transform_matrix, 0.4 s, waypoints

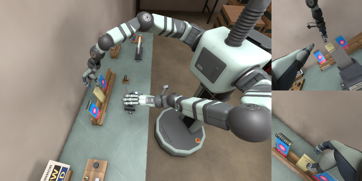R 681 -233 178, -7 34 -94, 83 -49 -24, 39, tips 13 13 105, 20 65 105, 5 65 105, -8 33 56. L 493 -41 158, 34 -43 -83, -83 28 -49, 25, tips 47 -87 62, 22 -120 81, 3 -129 86, -15 -122 82. Base. Camera 648 300 758, -24 -55 -80, -92 40 0
right matrix: 0.546 0.834 -0.072 0.681 0.800 -0.495 0.338 -0.233 0.246 -0.243 -0.938 0.178; gripper: 0.039; thumb: 0.013 0.013 0.105; index: 0.020 0.065 0.105; middle: 0.005 0.065 0.105; ring: -0.008 0.033 0.056
left matrix: -0.443 -0.828 0.343 0.493 -0.857 0.278 -0.434 -0.041 0.264 -0.486 -0.833 0.158; gripper: 0.025; thumb: 0.047 -0.087 0.062; index: 0.022 -0.120 0.081; middle: 0.003 -0.129 0.086; ring: -0.015 -0.122 0.082
base: 0.000 0.000 0.000

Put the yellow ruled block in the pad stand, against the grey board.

right matrix: 0.544 0.837 -0.062 0.679 0.800 -0.495 0.338 -0.236 0.253 -0.233 -0.939 0.157; gripper: 0.026; thumb: 0.013 0.021 0.105; index: 0.020 0.058 0.105; middle: 0.005 0.058 0.105; ring: -0.008 0.033 0.055
left matrix: -0.443 -0.828 0.343 0.493 -0.857 0.279 -0.434 -0.041 0.264 -0.486 -0.833 0.158; thumb: 0.047 -0.088 0.063; middle: 0.003 -0.128 0.087; ring: -0.015 -0.122 0.081
